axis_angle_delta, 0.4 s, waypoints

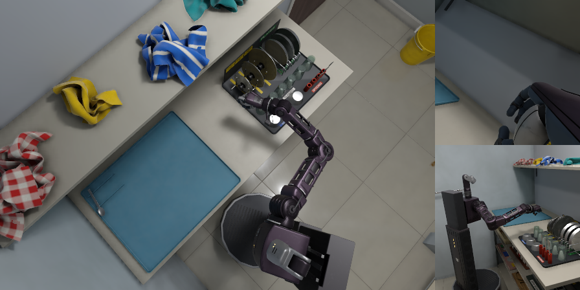R 373 -556 167, 60 7 -80, 80 -18 58, 8, tips 14 25 90, 14 55 92, 6 36 62, -9 33 55, -18 33 50. Base. Camera 338 -104 1290, 6 -20 -98, -95 -32 0

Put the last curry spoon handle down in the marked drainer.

position: 13.4 7.7 -2.1; rotation: -0.57 0.54 0.62 25.7; gripper: 0.8; thumb: 0.0 0.0 0.0; index: 0.0 0.0 0.0; middle: 0.0 0.0 0.0; ring: 0.0 0.0 0.0; little: 0.0 0.0 0.0
base: 0.0 0.0 0.0
